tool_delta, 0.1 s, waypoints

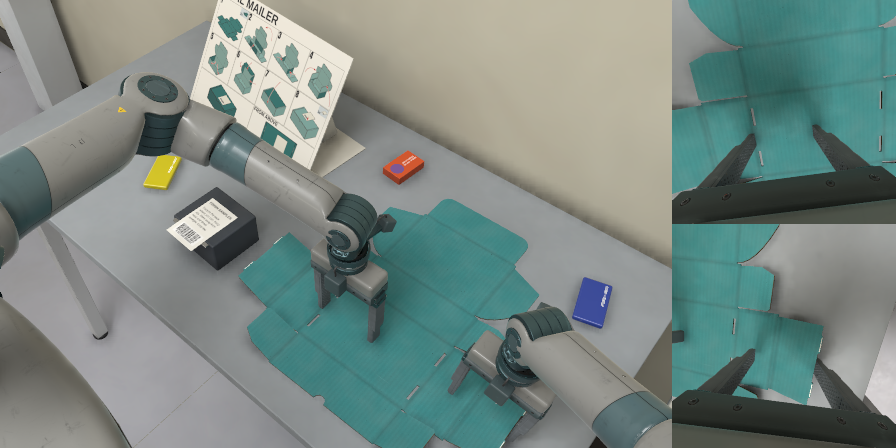R 229 1012 489, -11 99 9, 76 15 -63, 104. L 12 1024 675, 0 100 0, 77 0 -64, 104. Base. Camera 1038, -1 75 66, 100 1 0

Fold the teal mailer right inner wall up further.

R503468474516500500499 L500500514500500500500 B500500500
